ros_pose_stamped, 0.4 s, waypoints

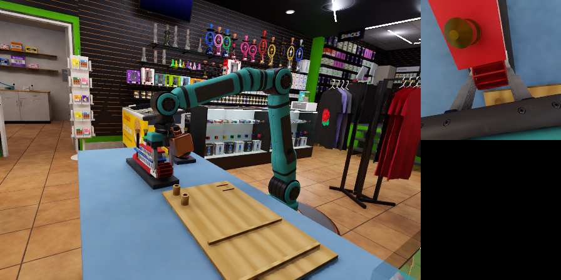R 768 -73 79, -1 0 -100, -100 0 1, 53. Camera 1092 627 344, -59 -78 -21, -80 59 7
pose: {position: {x: 0.7685, y: -0.0731, z: 0.0792}, orientation: {x: 0.707, y: -0.707, z: -0.003, w: 0.001}}
gripper: {position: 0.0527}

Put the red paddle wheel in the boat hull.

pose: {position: {x: 0.7686, y: -0.0725, z: 0.0780}, orientation: {x: 0.707, y: -0.707, z: 0.001, w: 0.001}}
gripper: {position: 0.0697}
